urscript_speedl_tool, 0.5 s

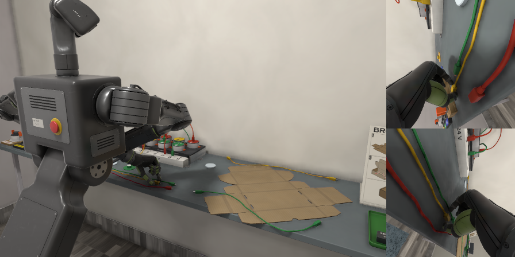R -159 525 1105, 58 74 -34, 52 -1 86, 18, tips 15 24 125, 15 69 125, 7 43 74, -10 40 65, -21 39 60. L -592 527 1368, -62 68 39, -52 2 -85, 9, tips 14 -30 124, 15 -64 125, 6 -43 74, -10 -40 66, -21 -39 60. Base. Camera 1339, 0 26 97, 100 0 0

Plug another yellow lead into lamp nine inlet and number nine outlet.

speedl(in_tool([0.000, 0.000, -0.001, 0.00, 0.00, 0.00]), a=5) # right
rq_move(194) # right
set_thumb([0.000, 0.000, 0.000]) # right
set_index([0.000, 0.003, 0.000]) # right
set_middle([0.000, 0.000, 0.000]) # right
set_ring([0.000, 0.000, 0.000]) # right
set_little([0.000, 0.000, 0.000]) # right
speedl(in_tool([0.000, 0.000, 0.000, 0.00, 0.00, 0.00]), a=5) # left
rq_move(227) # left
set_thumb([0.003, 0.001, 0.001]) # left
set_index([0.000, 0.000, 0.000]) # left
set_middle([0.000, 0.000, 0.000]) # left
set_ring([0.000, 0.000, 0.000]) # left
set_little([0.000, 0.000, 0.000]) # left
set_base([0.000, 0.000, 0.000])
